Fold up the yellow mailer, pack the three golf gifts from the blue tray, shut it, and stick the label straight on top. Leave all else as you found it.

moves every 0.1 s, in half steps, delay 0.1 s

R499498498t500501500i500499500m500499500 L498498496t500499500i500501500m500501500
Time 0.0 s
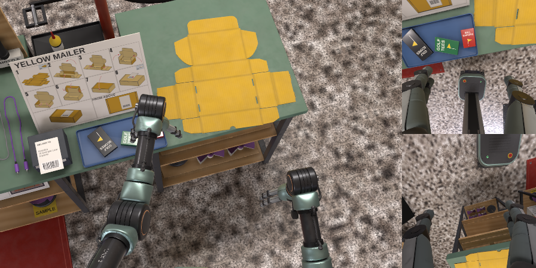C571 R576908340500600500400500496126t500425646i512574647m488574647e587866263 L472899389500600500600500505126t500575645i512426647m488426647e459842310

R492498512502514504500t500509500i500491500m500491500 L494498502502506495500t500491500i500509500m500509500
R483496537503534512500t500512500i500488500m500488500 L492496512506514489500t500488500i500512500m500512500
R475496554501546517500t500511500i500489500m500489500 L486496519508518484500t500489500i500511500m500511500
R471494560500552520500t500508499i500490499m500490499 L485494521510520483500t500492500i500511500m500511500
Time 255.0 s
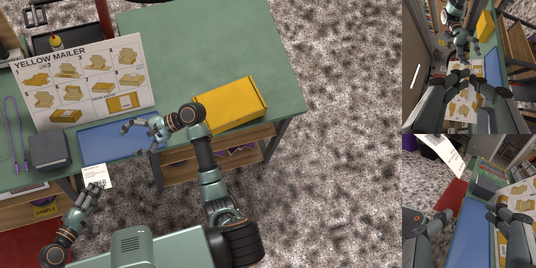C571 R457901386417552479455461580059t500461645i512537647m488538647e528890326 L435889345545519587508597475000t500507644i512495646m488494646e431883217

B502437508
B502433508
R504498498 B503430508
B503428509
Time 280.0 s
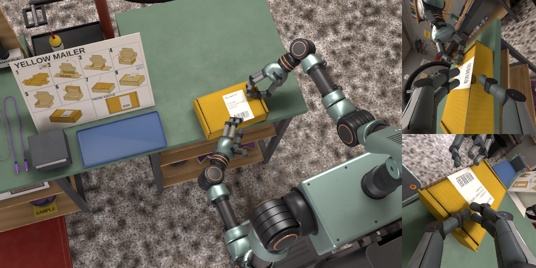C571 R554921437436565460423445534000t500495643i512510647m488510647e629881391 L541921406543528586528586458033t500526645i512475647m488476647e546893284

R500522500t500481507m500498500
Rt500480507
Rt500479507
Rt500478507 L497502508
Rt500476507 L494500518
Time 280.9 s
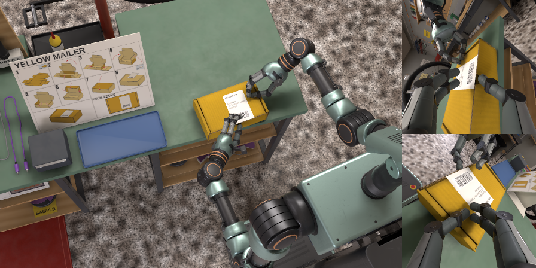C571 R554920437436565460423445534000t500493643i512510647m488508647e629880391 L541920410543528586528586458033t500526645i512475647m488475647e546894287

Rt500473507 L495496509
L496494510
Rt500473507 L496494510t500498500
L496494510t500497500
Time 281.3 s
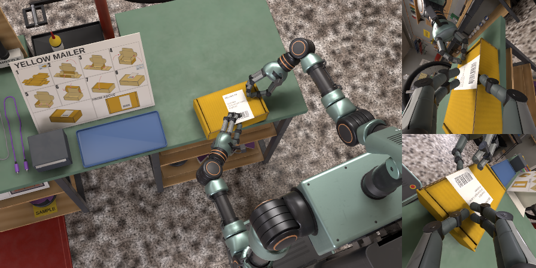C571 R554920437436565460423445534000t500492644i512510647m488509647e629880391 L540920410544528585528586457036t500529646i512475647m488475647e545894288

Rt500473507 Lt500495500
L498496510
Rt500472507 Lt500493499
hold
Lt500492499
L499498509497500497500t500491499
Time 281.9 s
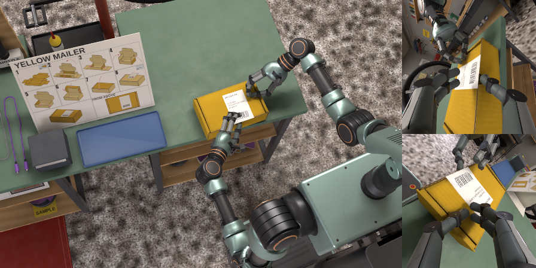C571 R554920437436565460423445534001t500492644i512510647m488509647e629880391 L540919410544529585528586457037t500529646i512475647m488475647e545894288

L500502506484504494500t500491498
Rt500472507 L499504507474506489500t500492498
L498504510471504488500t500494498
L496502510469502489500
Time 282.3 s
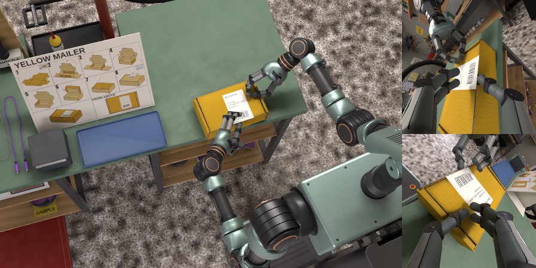C571 R554920437436565460424445534001t500492644i512510647m488509647e629880391 L540920411548537580531577445030t500523645i512475647m488475647e542895292

Rt500471507 L496500510471502488500t500498499
L496500510479502491500t500499500
L498500510490502496500t500500499
L497500508t500501500
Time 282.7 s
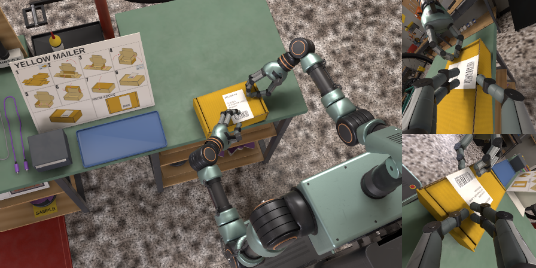C571 R554920437436565460424445534001t500491644i512510647m488509647e629880391 L540921412552547572536564432030t500522645i512475647m488475647e540895298

L497498508
hold
Rt500471508 L499496507
L499496507t500499500
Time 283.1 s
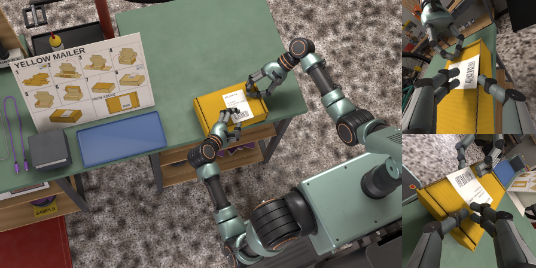C571 R554920437436565460424445534001t500491644i512510647m488509647e629880391 L539920412552547571535564432032t500525645i512475647m488475647e539895298

L499494507
L499492507
Rt500472507 L499490507t500497500
hold
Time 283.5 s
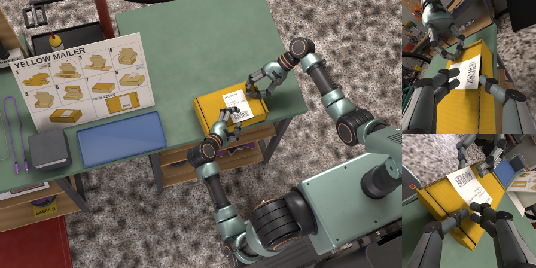C571 R554920437436565460424445534001t500491644i512510647m488509647e629880391 L539919413552547571535564432034t500526646i512475647m488475647e539895299

Lt500499500
hold
hold
L500498504503500503500
L499494507508500503500
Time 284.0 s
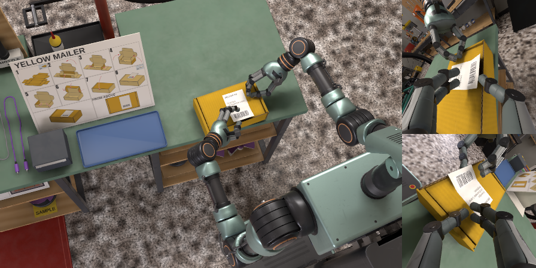C571 R554920437436565460424445534001t500491644i512510647m488509647e629880391 L539918413552547571535564432033t500526646i512475647m488475647e539895299

L499494507510500504500t500498499
L499496507513498505500
L498496510513498505500t500496499
Rt500473507 L496496512513498505500t500494499
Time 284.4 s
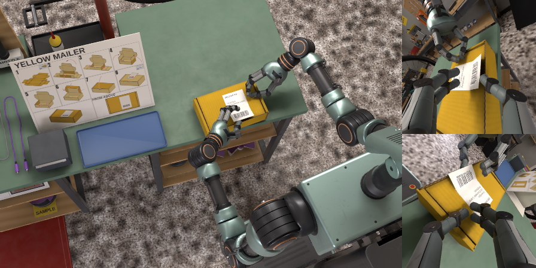C571 R554920437435565460424445534001t500491644i512510647m488509647e629880391 L539917414550543575533570437037t500529646i512475647m488475647e540895297

L497496514515498505500
Rt500473506 L500498515515498505500t500493499
L499500509510498504500t500499500
Rt500474506 L499500507508498503500t500502501
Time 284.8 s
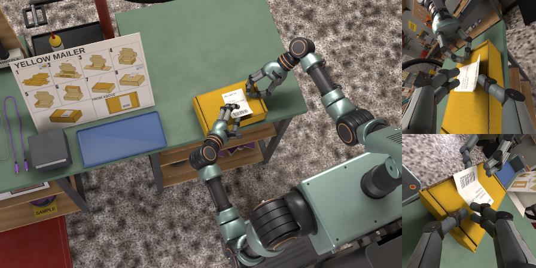C571 R554920437436565460423445534002t500490645i512510647m488509647e629880391 L538916416548538579531577444031t500523645i512475647m488475647e541895297

hold
Lt500502500
hold
Rt500474506
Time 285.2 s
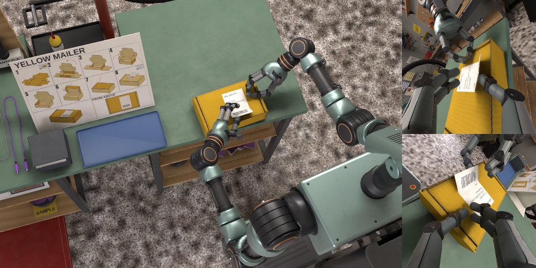C571 R554920437436565460423446534002t500491644i512510647m488509647e629880391 L538916416547536580531579447033t500526646i512475647m488475647e541895297

hold
hold
Rt500475507 L506502508492502497500
L513502516485504495500
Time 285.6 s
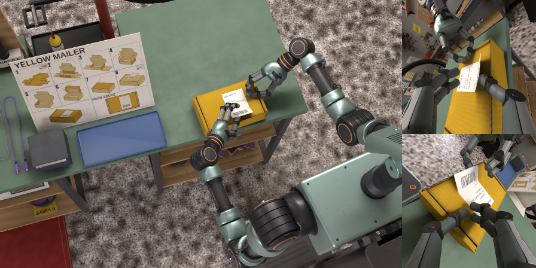C571 R554920437436565460423446534002t500491644i512510647m488509647e629880391 L538916416548536580531578446033t500526645i512475647m488475647e541896298

L516500517488504496500
L516500513492502497500
L510500509
hold
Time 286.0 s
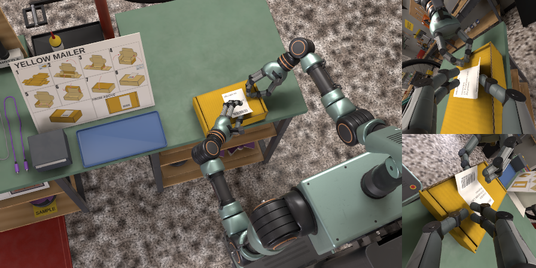C571 R554920437436565460423446534002t500491644i512510647m488509647e629880391 L542916419550541576532573440033t500526645i512475647m488475647e544896302

hold
hold
Rt500475507 L500502500t500495500i500505500m500506500
L501504497
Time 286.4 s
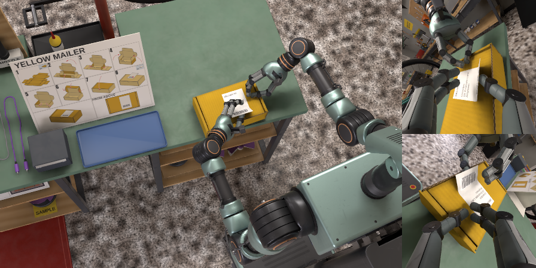C571 R554920437436565460423446534001t500491644i512510647m488509647e629880391 L542916419550541576532573440032t500525645i512476647m488476647e544896302

L501506497t500495500i500505500m500506500
L502506499t500495500i500505500m500506500
L502506499t500495500i500505500m500506500
L502504499t500495500i500505500m500506500
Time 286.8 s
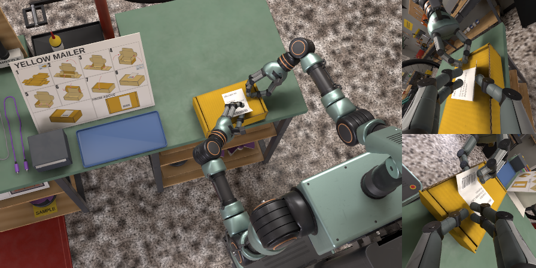C571 R554920437436565460423445534001t500491644i512510647m488509647e629880391 L542918418550541576532573440018t500518645i512482647m488484647e544896301

L501504497t500495500i500505500m500506500
Rt500476507 L501504497t500495500i500505500m500506500
L503506497t500495500i500505500m500506500
L504506498t500495500i500505500m500506500
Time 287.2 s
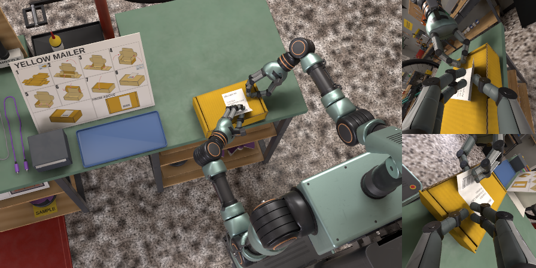C571 R554920437436565460423445534001t500491644i512510647m488509647e629880391 L543918417550541576532573440006t500512645i512488647m488491647e545896300

L502506499t500495500i500506500m500505499
L501506497t500495500i500506500
Lt500499499i500501499
Lt500493496i500505497m500509496
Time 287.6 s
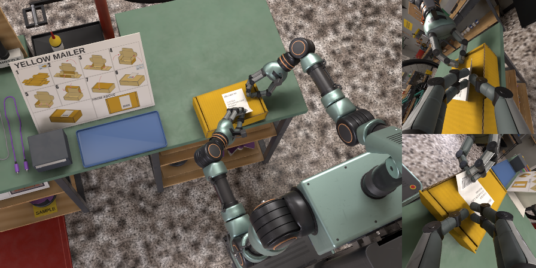C571 R554920437436565460423445534001t500491644i512510647m488509647e629880391 L543919417550541576532573440000t500509646i512493647m488493647e545896300

Lt500485492i500511494m500515493
Lt500480488i500515492m500519490
Lt500481489
Rt500475508
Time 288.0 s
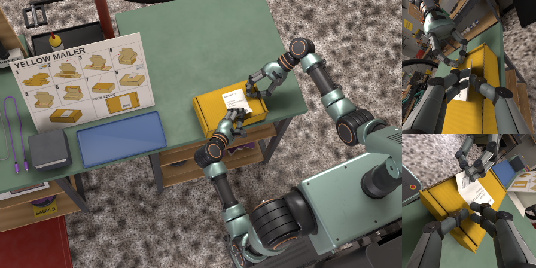C571 R554920437436565460423445534001t500491644i512510647m488509647e629880391 L543919417550541576532573440000t500507644i512495645m488495647e545896300

hold
L499500503
Rt500475507 L498500505
L497500508
L495502509
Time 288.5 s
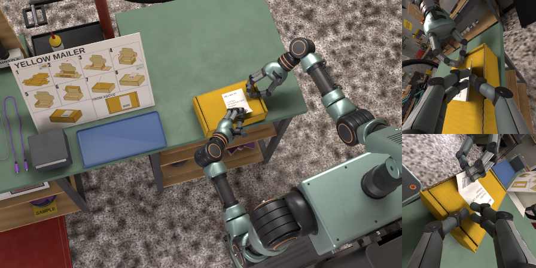C571 R554920437436565460423445534001t500492644i512510647m488509647e629880391 L543919417550541576532573440000t500507644i512495645m488495646e545896300

L496502510
L496504510
L494504511
L495506513
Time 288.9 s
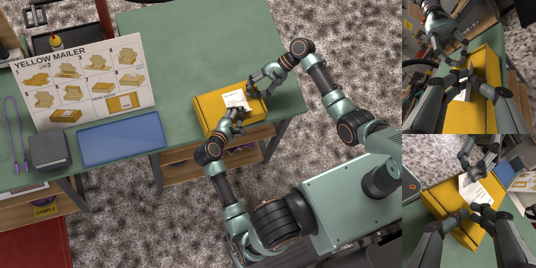C571 R554920437436565460424445534001t500492644i512510647m488509647e629880391 L543919418551541576532573440000t500506644i512494646m488496646e545896301

L495506513
L494506511t500483491i500518492m500516493
Rt500474506
L495508509
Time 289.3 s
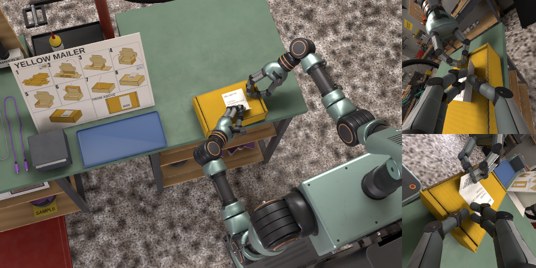C571 R554920437436565460424445534001t500492644i512510647m488509647e629880391 L543918419551541576532573440000t500506644i512492646m488497646e544896302

hold
Li500519490m500514492
hold
R504528498 L498504501
R502532499t500473507 L500500496
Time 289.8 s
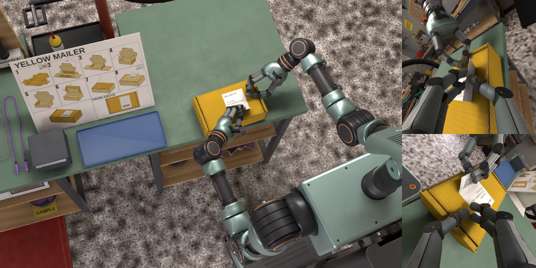C571 R554920437436565460423445534001t500492644i512510647m488509647e629880391 L543918418551541576532573439000t500507644i512493646m488497646e545896302

R502534499 L501490497
R504536498 L498482501
R502538499 L496482506i500516492m500517491
L497482508
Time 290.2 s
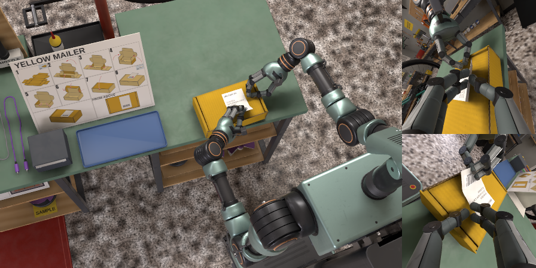C571 R554921437436565460423445534000t500493643i512510647m488509647e629880391 L543915418550541576532573440000t500507644i512495645m488495646e545896301

R502536499t500472508 L496482510
Rt500471508 L496484510
L496486510
L497488508
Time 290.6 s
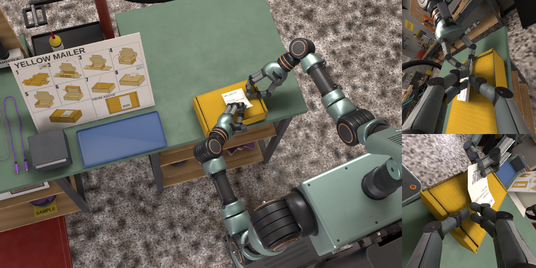C571 R554921437436565460423446534000t500492643i512510647m488509647e629880391 L543911419550541576532573440000t500507644i512495645m488496646e544896303

Rt500470508 L497488508
L496490506
hold
L498500505
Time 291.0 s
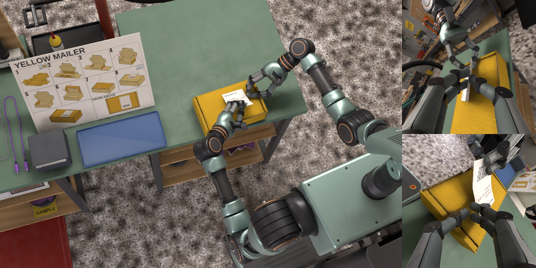C571 R554921437436565460423445534000t500492643i512510647m488509647e629880391 L542909419550541576532573440000t500507644i512495645m488496646e543896303

Rt500469508
L498502505
hold
hold
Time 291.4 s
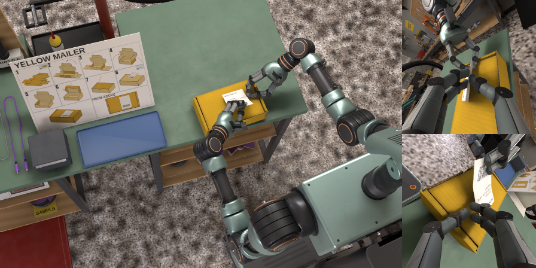C571 R554921437436565460423445534000t500492643i512510647m488509647e629880391 L542909419550541576532573440000t500507644i512495645m488496646e543896303

Rt500468508 L496504506
L497506508
hold
hold
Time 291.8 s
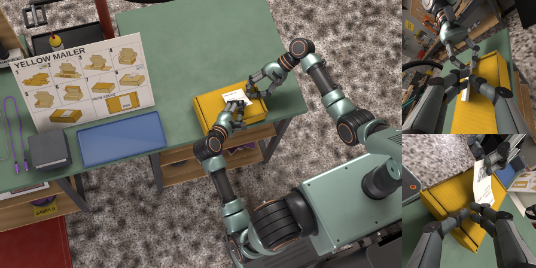C571 R554921437436565460423445534000t500492643i512510647m488509647e629880391 L542909420550541576532573440000t500507644i512495645m488496646e543896303

Rt500467508
hold
L497500503503498501500
L497496503513498505500
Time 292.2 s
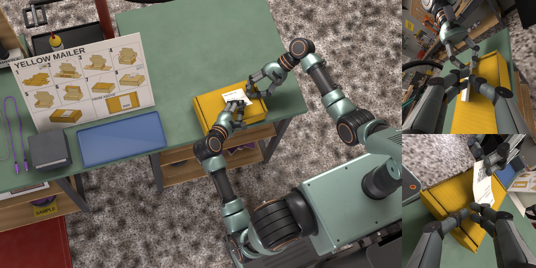C571 R554920437436565460423445534000t500492643i512510647m488509647e629880391 L542909420550540577532574440000t500507644i512495645m488496646e544896303

L499494503521496509500
Rt500467508 L499492503524494510500
L499492503525494509500
L498494505526496511500
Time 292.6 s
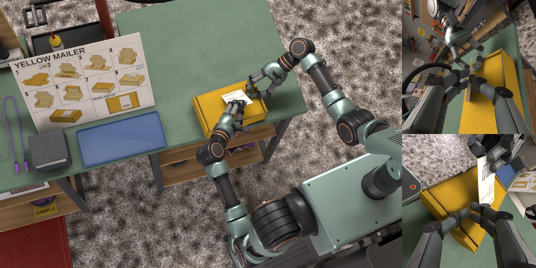C571 R554920437436565460423445534001t500492643i512510647m488509647e629880391 L542907419545530584528585455000t500507644i512495645m488496646e547896298

R504532498 L497496503520496507500
R504524498 L499496503
R503512497 L502498499503500501500
R503500497 L503500497
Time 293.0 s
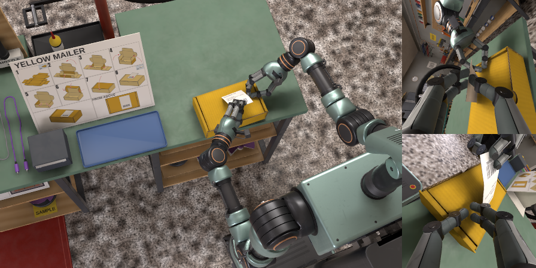C571 R554920438436565460423446534003t500489645i512510647m488509647e629880391 L542906419542523587526589463000t500507644i512495645m488496646e549896296

R506486498 L504500494
R507472501t500474505
R506464508499502498500t500482503 L503496497
R500464520500504500500t500494501
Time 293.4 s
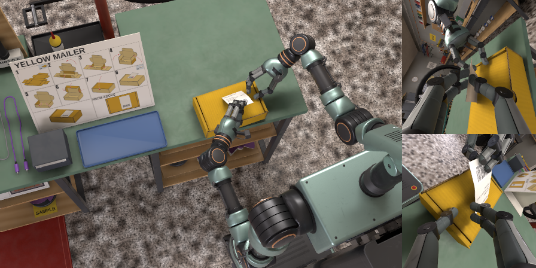C571 R554914439436566460423447535029t500463651i512510647m488509647e628880392 L542906419543524587526589463000t500507644i512495645m488496646e549896295

R497470523t500516497
R498486512500502500500t500524495 Lt500483491m500518490
R500496500500502500500t500521495
Rt500512496
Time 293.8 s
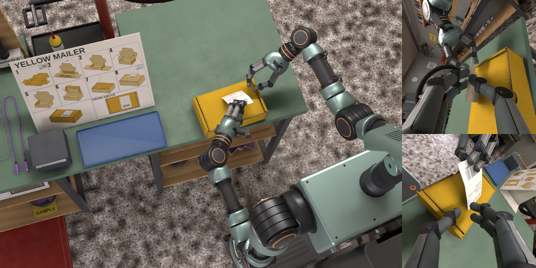C571 R553911442436566461424447537009t500483648i512510647m488509647e628878394 L542906419543524587526589463000t500507644i512495645m488496646e549896295

R501498497
hold
Rt500501500
R502500499t500501500 L503498497
L506496493
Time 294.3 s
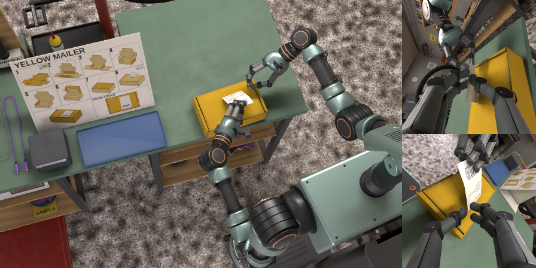C571 R553911442435566462424447537004t500488646i512510647m488509647e628878394 L542906419543524587526589463000t500507644i512495645m488496646e549896295

R503500497
hold
hold
hold
L498496505503502501500
